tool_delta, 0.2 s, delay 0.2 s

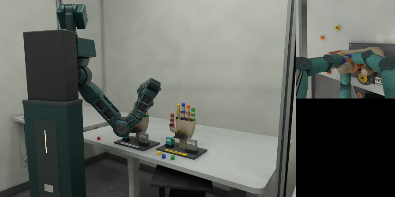R -36 234 1394, -19 77 61, 22 63 -74, 21, tips 0 -16 150, 18 10 152, -17 10 152. Base. Camera 459, 0 14 99, 100 0 0

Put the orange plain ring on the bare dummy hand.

R500503503500500500485t500498500i497498499m503498498 B500500500
